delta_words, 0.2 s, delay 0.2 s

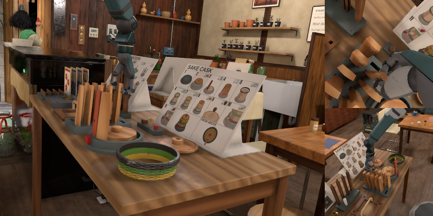R -170 164 1077, -51 80 -32, 68 60 42, 6, tips 19 57 117, 23 77 100, 4 79 105. Base. Camera 323, 2 20 98, 100 -9 0

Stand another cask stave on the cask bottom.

R right 25 up 50 near 42 ccw 15 close 6t501506496i500499500m500500500
